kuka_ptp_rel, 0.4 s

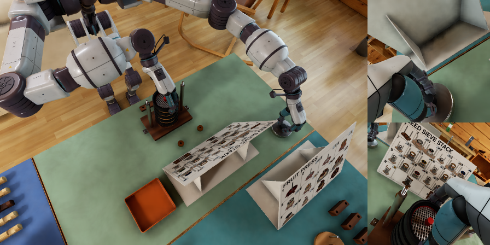R joints 125 24 -81 114 56 -96 83, 693 89 187, 0 0 -100, 100 4 0, 105, tips 21 -4 154, 34 123 156, 9 120 154. L joints 121 43 -92 39 91 -47 1, 1023 563 42, 0 -1 -100, -100 -8 0, 16, tips 21 -37 154, 34 -73 155, 8 -73 154. Torso joints 293. Base. Camera 1147 -133 937, -37 27 -89, 51 86 5

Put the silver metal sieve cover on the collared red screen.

R: PTP_REL {A1 0.20, A2 0.04, A3 0.21, A4 0.09, A5 0.19, A6 -0.19, A7 -0.04}
R: GRIP(105.8)
R: SET_thumb({thumb_x 0.5, thumb_y -15.6, thumb_z -2.0})
R: SET_index({index_x 0.2, index_y 5.5, index_z -1.1})
R: SET_middle({middle_x 0.0, middle_y 9.7, middle_z -0.1})
L: PTP_REL {A1 4.66, A2 5.39, A3 -1.69, A4 12.24, A5 -4.79, A6 -3.34, A7 8.81}
L: GRIP(0.6)
L: SET_thumb({thumb_x 0.5, thumb_y -1.2, thumb_z -1.0})
